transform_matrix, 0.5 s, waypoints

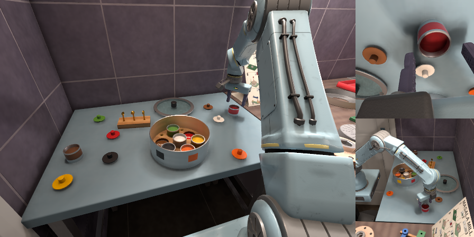R 618 -242 69, 0 1 -100, -83 -56 -1, 60. Camera 17 188 402, 81 -24 -53, -28 -96 0
matrix: 0.559 -0.829 0.001 0.618 -0.829 -0.559 0.014 -0.242 -0.011 -0.009 -1.000 0.069; gripper: 0.060

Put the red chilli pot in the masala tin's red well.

matrix: 0.561 -0.828 0.005 0.613 -0.828 -0.561 0.012 -0.244 -0.007 -0.011 -1.000 0.034
